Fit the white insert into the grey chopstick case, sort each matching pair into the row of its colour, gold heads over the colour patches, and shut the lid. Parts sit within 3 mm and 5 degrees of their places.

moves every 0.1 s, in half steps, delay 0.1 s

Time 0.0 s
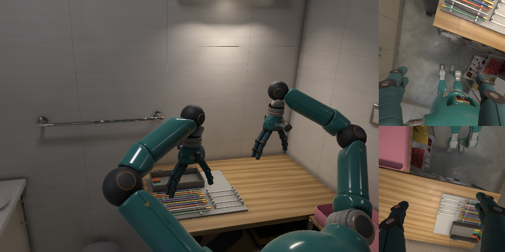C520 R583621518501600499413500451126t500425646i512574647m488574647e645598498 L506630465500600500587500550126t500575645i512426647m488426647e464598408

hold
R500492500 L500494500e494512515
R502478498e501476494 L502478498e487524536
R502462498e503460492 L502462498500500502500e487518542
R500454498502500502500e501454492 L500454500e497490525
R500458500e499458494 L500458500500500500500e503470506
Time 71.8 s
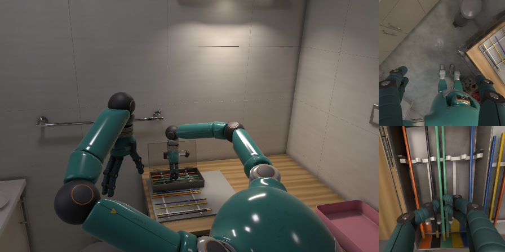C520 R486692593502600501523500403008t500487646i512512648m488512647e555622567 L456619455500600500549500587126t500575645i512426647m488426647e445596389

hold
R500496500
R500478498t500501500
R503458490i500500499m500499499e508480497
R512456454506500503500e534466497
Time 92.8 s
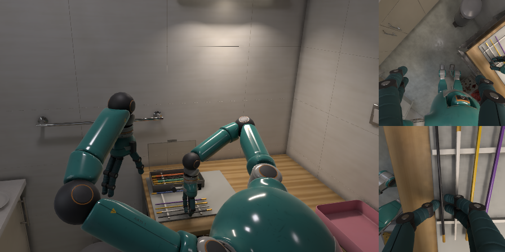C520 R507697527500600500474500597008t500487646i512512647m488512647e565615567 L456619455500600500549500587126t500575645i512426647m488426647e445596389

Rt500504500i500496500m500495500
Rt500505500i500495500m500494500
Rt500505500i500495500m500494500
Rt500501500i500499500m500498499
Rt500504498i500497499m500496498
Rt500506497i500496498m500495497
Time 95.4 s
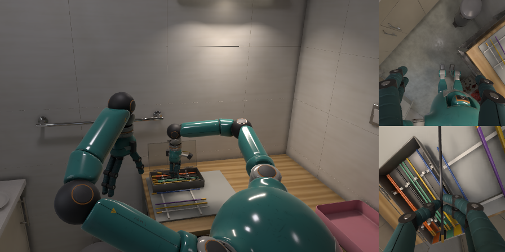C520 R489683585503599512490512401002t500490646i512509647m488508647e561618568 L456619455500600500549500587126t500575645i512426647m488426647e445596389

R477506584504438499500
R484510559504460499500
R492514529502478502500
R497512510502490502500
R499508504
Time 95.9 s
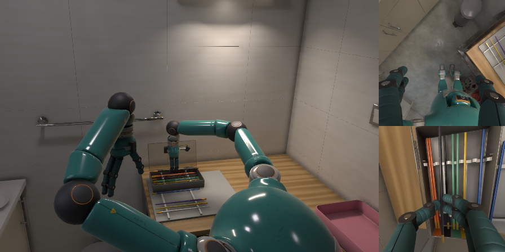C520 R486685599499599514523514404002t500490646i512509647m488508647e557621568 L456619455500600500549500587126t500575645i512426647m488426647e445596389

hold
hold
hold
R496514499500498500500
R492528497500496500500
R494530497500496498500
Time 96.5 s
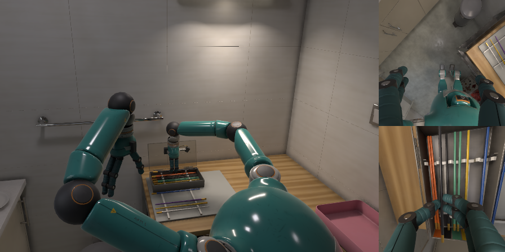C520 R485688599498599514525514404002t500490646i512509647m488508647e556623568 L456619455500600500549500587126t500575645i512426647m488426647e445596389

R496522499
R500512500
hold
hold
hold
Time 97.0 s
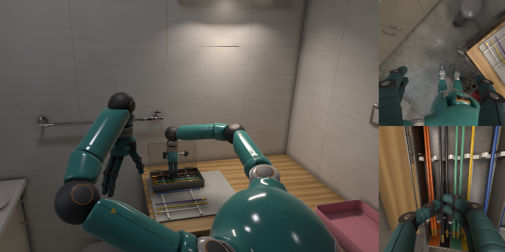C520 R484692599499599514526514404002t500490646i512509647m488508647e556624568 L456619455500600500549500587126t500575645i512426647m488426647e445596389

Rt500505498i500496498m500496498
Rt500502499i500499499m500499499
Rt500499500i500501500m500501500
Rt500498500i500502500m500502500
Rt500497500i500503500m500503500
hold
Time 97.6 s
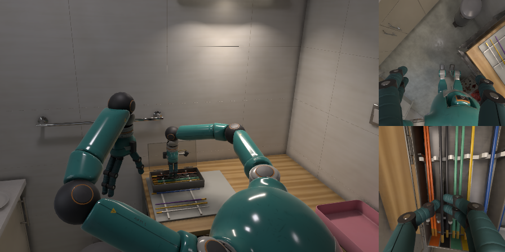C520 R484692599499599514526514404005t500488646i512511647m488510647e556624568 L456619455500600500549500587126t500575645i512426647m488426647e445596389

Rt500499500i500501500
hold
R500496500
R500480498
R501462492502500502500m500501500
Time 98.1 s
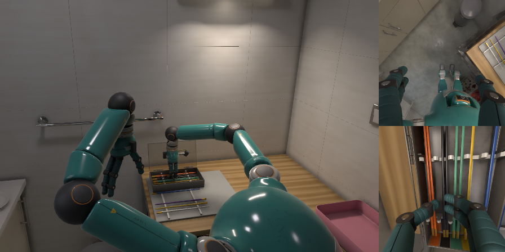C520 R484691598499599514526514404008t500487646i512512647m488512647e556623568 L456619455500600500549500587126t500575645i512426647m488426647e445596389

R511458458511502505500e534472499
R520466423519502506500e550468499
R529480397523504507500e554474499
R530496391525506509500m500499500e540484499
R527508402523504507500
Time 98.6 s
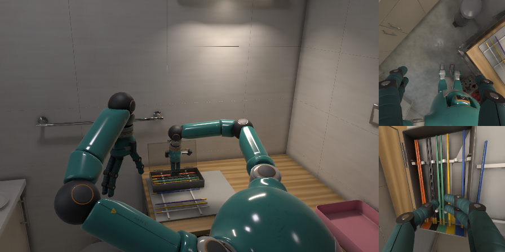C520 R489683582494596529522529407009t500487646i512512647m488513647e567617568 L456619455500600500549500587126t500575645i512426647m488426647e445596389

R520514421517502506500
R512520452508502503500
R505522479
R501518494
R500508498500500500500
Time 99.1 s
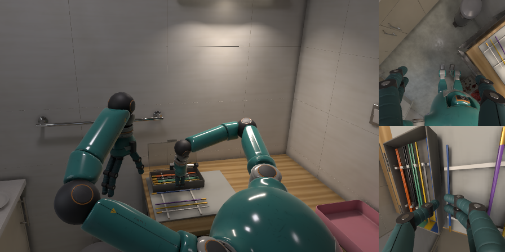C520 R493687568491591540519541411008t500487646i512512647m488512647e567618568 L456619455500600500549500587126t500575645i512426647m488426647e445596389

R500502500
hold
hold
R483512496
R468524490
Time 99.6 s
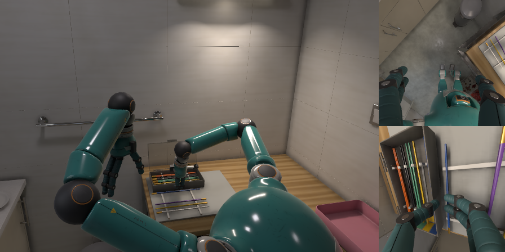C520 R491688568491591540519541411008t500487646i512512647m488512647e565618568 L456619455500600500549500587126t500575645i512426647m488426647e445596389

R471530492
R483528494
R494524499
R498520500
R500516498
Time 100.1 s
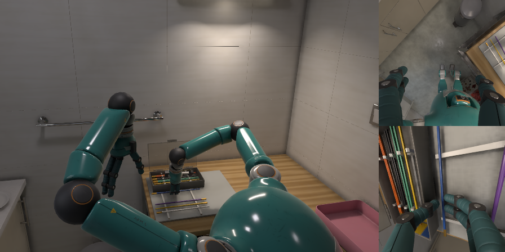C520 R487695566491591540519541411008t500487646i512512647m488512647e559621568 L456619455500600500549500587126t500575645i512426647m488426647e445596389

R500512498
hold
R500502500
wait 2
Rt500506500i500495500m500494500
hold
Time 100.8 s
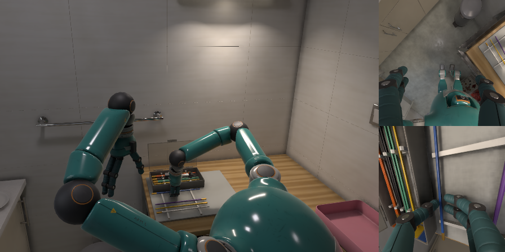C520 R487697566491591540519541411008t500487646i512512647m488511647e559621568 L456619455500600500549500587126t500575645i512426647m488426647e445596389

Rt500506500i500494500m500494500
Rt500503499i500499500m500497499
Rt500506497i500497498m500495497
Rt500508496i500496497m500493496
R500490500m500494497
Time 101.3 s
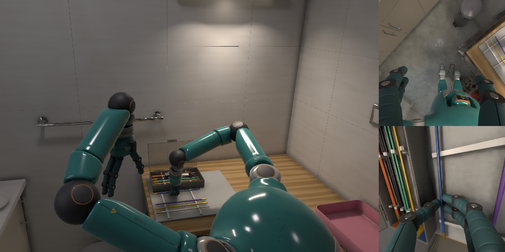C520 R487697566491591540519541411002t500490646i512509647m488509647e559621568 L456619455500600500549500587126t500575645i512426647m488426647e445596389

R500468500t500507497
R501444508487498496500e518474496
R505430524464500491500
R507440537446500487500
R506470542438498486500
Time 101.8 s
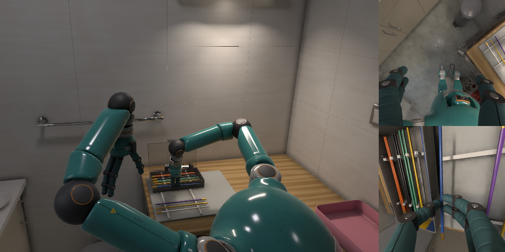C520 R488685569496597524521524405001t500491646i512509646m488508647e564617568 L456619454500600500549500587126t500575645i512426647m488426647e445596389

R506494542434498487500
R503502540436498486500
R505504538442498488500
R504506532450500489500
R503512522465500493500
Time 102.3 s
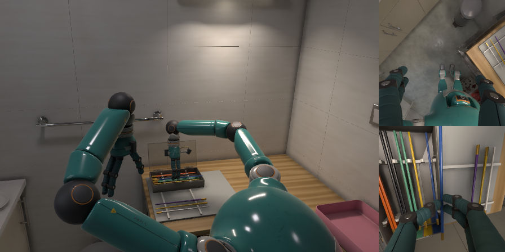C520 R490683578508594467521466409001t500491646i512509646m488508647e552625567 L456619455500600500549500587126t500575645i512426647m488426647e445596389

R502516514479500497500
R503512508
R500506502500500498500
hold
hold
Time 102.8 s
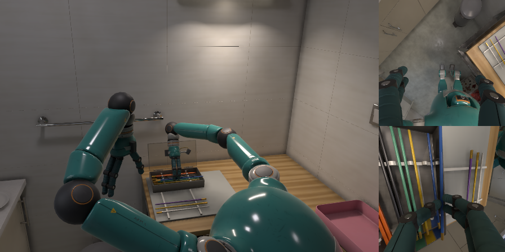C520 R490685580511588454520453414001t500491646i512509646m488508647e546629567 L456619455500600500549500587126t500575645i512426647m488426647e445596389

hold
hold
R495514505500496502500
R491528509499492504500
R491532507
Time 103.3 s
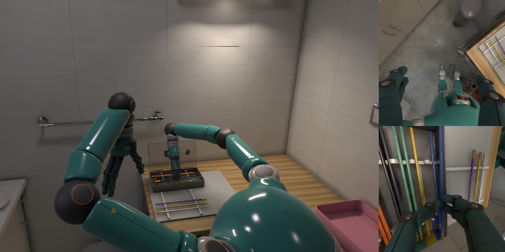C520 R489688581511588454523453415001t500491646i512509646m488508647e545631566 L456619455500600500549500587126t500575645i512426647m488426647e445596389

R495524505
R498512502
R500504500
hold
hold
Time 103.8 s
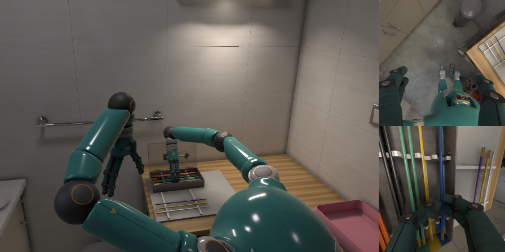C520 R488692581511588454524453415001t500491646i512509646m488508647e543633566 L456619455500600500549500587126t500575645i512426647m488426647e445596389

Rt500505498i500497499m500496498
R500500500500498500500t500502500i500499500m500499500
Rt500499500i500501500m500501500
R500500500t500498500i500502500m500502500
Rt500497500i500503500m500503500
Rt500497500m500503500
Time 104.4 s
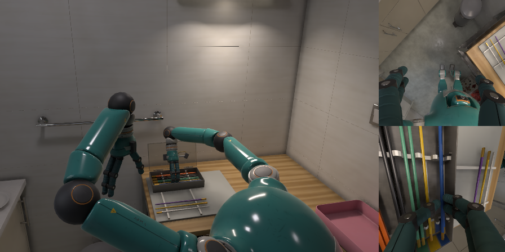C520 R488692581512588454525453415004t500489646i512510647m488510647e543633566 L456619455500600500549500587126t500575645i512426647m488426647e445596389

Ri500501500
Rt500500499m500501499
R500496500
R502480498
R501464494502502500500e512472500
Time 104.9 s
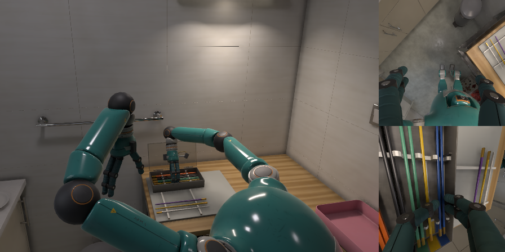C520 R488691581512588454525453415008t500487646i512512647m488512646e543632566 L456619455500600500549500587126t500575645i512426647m488426647e445596389

R505462475508502503500
R512470452515502504500
R516476439519502506500
R518484427523502505500
R519494413525504507500
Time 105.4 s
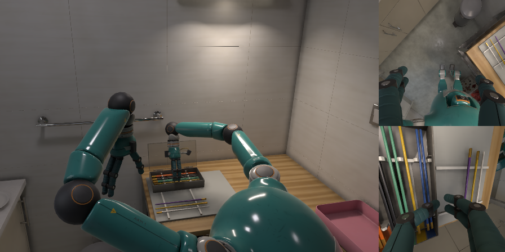C520 R491683571508594465524465410008t500487645i512512647m488512646e559622568 L456619455500600500549500587126t500575645i512426647m488426647e445596389

R521498404527504506500
R524500396531504506500
R524502396531504506500e524476495
R522508408527504504500
R517514431521502503500
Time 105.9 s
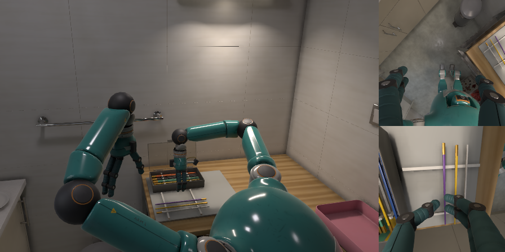C520 R497683546501600493522493403008t500487645i512512647m488512646e568616568 L456619455500600500549500587126t500575645i512426647m488426647e445596389

R509520462
R504520487502500500500
R502514498m500499500
hold
hold
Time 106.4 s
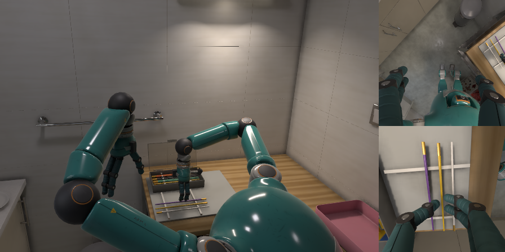C520 R499687539500600500522500402008t500487645i512512647m488512646e567617568 L456619455500600500549500587126t500575645i512426647m488426647e445596389

hold
hold
R517512504
R533522508
R531526506
R519526504
